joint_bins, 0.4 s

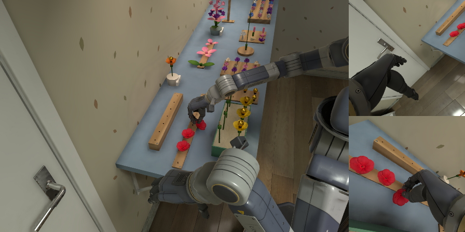R joints 26 51 -85 78 23 -60 50, 567 -53 46, 0 0 -100, 99 16 0, 0, tips 15 40 125, 24 54 126, 7 52 126, -10 40 62, -21 40 56. L joints 90 51 -37 119 67 -111 -4, 334 422 303, 0 0 -100, -100 0 0, 96, tips 15 12 123, 21 -106 124, 4 -106 125, -13 -107 122, -28 -104 102. Torso joints 590. Base. Camera 148 676 872, 43 -59 -69, -84 -54 -6

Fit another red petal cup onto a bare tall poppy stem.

129 138 130 138 137 117 129 2 128 128 128 128 128 128 128 128 128 128 128 128 128 128 128 128 128 128 128 128 128 128 255 128 128 128 128 128 128 128 128 128 128 128 128 128 128 128 128 128 128 128
